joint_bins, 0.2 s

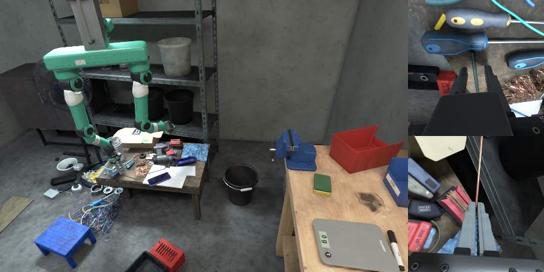R joints 47 -19 87 48 -40 63, 269 -317 185, 72 -7 -69, 41 -75 52, 3. L joints -28 -12 53 26 -47 68, 41 90 36, -20 -26 -95, 84 -54 -3, 28. Torso joints 173. Base. Camera -1442 -389 1262, 83 -9 -56, -14 -99 -5

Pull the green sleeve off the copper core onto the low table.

145 126 133 116 130 150 0 124 115 166 121 123 132 109 128 128 128 128
